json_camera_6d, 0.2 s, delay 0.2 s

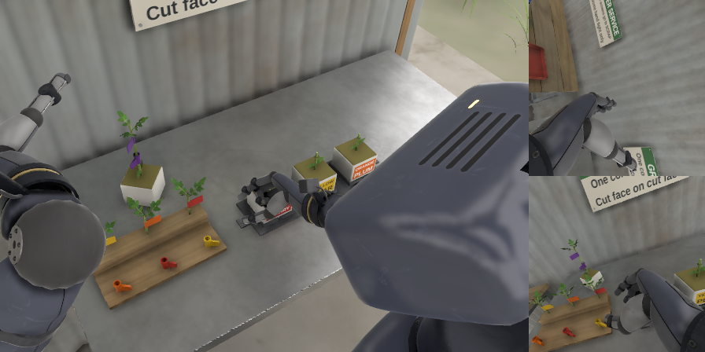R -36 59 965, -84 42 35, -13 -78 61, 24, tips 15 19 125, 15 74 126, 6 44 74, -10 40 66, -21 39 60. L -271 -86 550, 0 -80 60, 93 -21 -29, 96, tips 15 12 123, 21 -106 124, 4 -106 125, -13 -107 122, -28 -104 102. Camera 858, 2 -68 -73
{"right": {"position": [-0.036, 0.059, 0.965], "rotation": [-0.534, -0.465, -0.706, -0.132, -0.779, 0.613], "gripper": 0.024, "thumb": [0.015, 0.019, 0.125], "index": [0.015, 0.074, 0.126], "middle": [0.006, 0.044, 0.074], "ring": [-0.010, 0.040, 0.066], "little": [-0.021, 0.039, 0.060]}, "left": {"position": [-0.271, -0.086, 0.550], "rotation": [-0.357, -0.562, -0.746, 0.934, -0.212, -0.287], "gripper": 0.096, "thumb": [0.015, 0.012, 0.123], "index": [0.021, -0.106, 0.124], "middle": [0.004, -0.106, 0.125], "ring": [-0.013, -0.107, 0.122], "little": [-0.028, -0.104, 0.102]}}

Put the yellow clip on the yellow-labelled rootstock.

{"right": {"position": [-0.084, 0.101, 0.990], "rotation": [-0.615, -0.461, -0.640, -0.107, -0.755, 0.647], "gripper": 0.024, "thumb": [0.015, 0.020, 0.125], "index": [0.015, 0.073, 0.126], "middle": [0.006, 0.044, 0.075], "ring": [-0.010, 0.040, 0.065], "little": [-0.021, 0.039, 0.060]}, "left": {"position": [-0.271, -0.086, 0.550], "rotation": [-0.357, -0.562, -0.746, 0.934, -0.211, -0.287], "gripper": 0.096, "thumb": [0.015, 0.012, 0.123], "index": [0.021, -0.106, 0.124], "middle": [0.004, -0.106, 0.125], "ring": [-0.013, -0.107, 0.122], "little": [-0.028, -0.104, 0.102]}}
